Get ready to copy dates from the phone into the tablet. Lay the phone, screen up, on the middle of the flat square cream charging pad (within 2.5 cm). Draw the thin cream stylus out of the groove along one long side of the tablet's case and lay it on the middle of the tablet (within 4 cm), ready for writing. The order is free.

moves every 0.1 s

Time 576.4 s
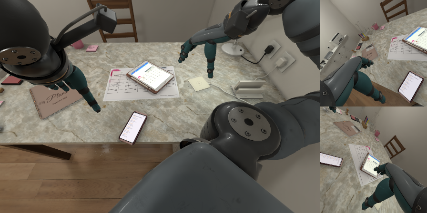C557 R530561331500600500429500570096t515488623i521606624m504606625r487607622l472604602e597542281 L451559298500600499571500430096t515512623i521394624m504394625r487393622l472396602e419514235

R500499498 L500500498
hold
Ri501500500r500489501l500498501
R500500499i502500500m501500500r500458494l502476507
Ri502500500m502500500r502437467l506446496 L500499499
Rm502500500r503451448l507440468
Rr502479458l505463455
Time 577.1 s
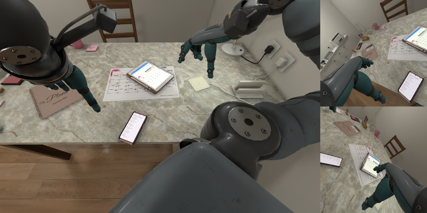C557 R530561331500600500429500570096t515488623i523605624m506606625r489542589l477548596e597542281 L451559298500600499571500430096t515512623i521394624m504394625r487393622l472396602e419514235

Rl501490466
hold
Ri500498501r500501495l500501494
R491505499500499500500t500502501i500497501m500499500 L497500492
R478515499500497500500t500507502i500495502m500496501r500500497l501500497 L492500483
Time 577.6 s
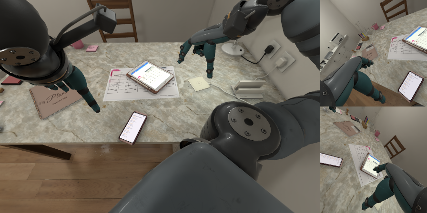C557 R528563331500600500428500569096t515488623i523604625m506606625r490540567l478539560e597542283 L451559297499600499571500430096t515512623i521394624m504394625r487393622l472396602e418514234

R467523500501495500500t500502501i501499500m500497500r500500499l501500499 L486500473
R460528500501494500500 L482500466
R456531498500493500500 L481500463
R455532496500493500500i500504499 L482500463
R456532494501493501500 L484499468
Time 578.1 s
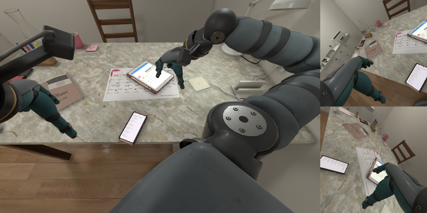C557 R507578331501600499421501561096t515490624i524599626m506603625r490540566l479539559e590540300 L442559280500600500571500430096t515512623i521394624m504394625r487393622l472396602e409516218

R457531492501492501500 L487499475
R458531487501492501500 L491500481
R458531483501492501500 L493500485
R460530478500492500500 L496500490
R462528473500492500500 L498500495
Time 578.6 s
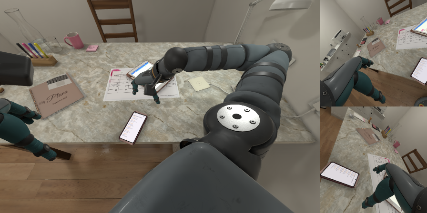C557 R484595324501600499412501548096t515490624i524603625m506603625r490540566l479539559e573548320 L437559271500600499571500430096t515512623i521394624m504394625r487393622l472396602e406519207

R466529469501492501500
R470531466501493501500e459524518
R476530468500494500500e465523513
R484526473500495500500
R492521479500497500500
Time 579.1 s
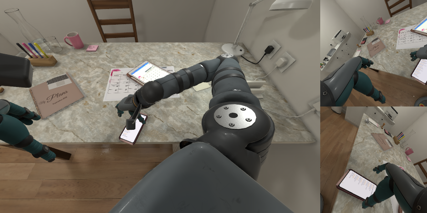C557 R469612307501600500407501537096t515490624i524603625m506603625r490540566l479539559e553562329 L437559270500600499571500430096t515512623i521394624m504394625r487393622l472396602e406519207

R497514486501498501500
R499508492
R500503496500499500500
hold
hold
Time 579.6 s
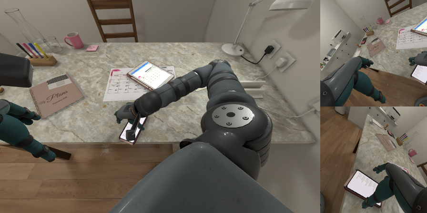C557 R468616303500600500406500534096t515490624i524603625m506603625r490540566l479539559e550565329 L437559270500600499571500430096t515512623i521394624m504394625r487393622l472396602e406519207

hold
hold
L501499498
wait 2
R501501499
R502509498
R503517498
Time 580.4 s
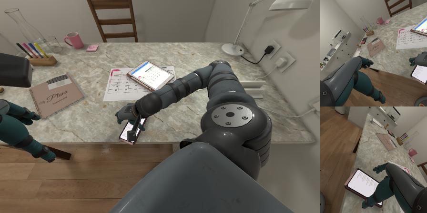C557 R469619303500600500406500534096t515490624i524603625m506603625r490540566l479539559e551566328 L437559270500600499571500430096t515512623i521394624m504394625r487393622l472396602e406519207

R502518498
R501516499
R500512499
R500508499
hold
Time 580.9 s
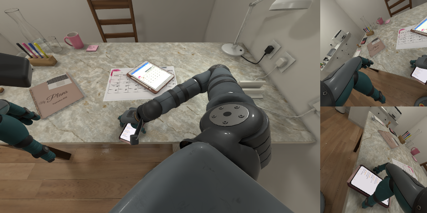C557 R469626303500600500406500534096t515490624i524603625m506603625r490540566l479539559e551569327 L437559270500600499571500430096t515512623i521394624m504394625r487393622l472396602e406519207

hold
hold
Rt500507501i500496500m500495500
Rt500513501i500490500m500489500
Rt500512500i500489500m500488500
Rt500501500i500501500m500499500
